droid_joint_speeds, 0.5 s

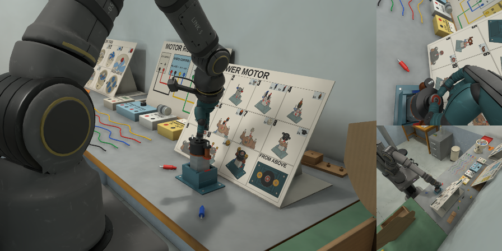R joints -21 30 1 102 29 29 -47, 471 225 118, -18 -9 -98, 66 73 -18, 7, tips 15 25 91, 15 51 92, 6 37 54. Torso joints 572. Base. Camera -29 -424 411, 55 77 -30, 81 -58 -1

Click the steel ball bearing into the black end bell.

[0.02, 0.05, 0.03, 0.01, 0.02, -0.05, -0.03, 1.00, 0.000, 0.000, 0.000, 0.000, 0.000, 0.000, 0.000, 0.000, 0.000, 0.000, 0.000, 0.000, 0.000]
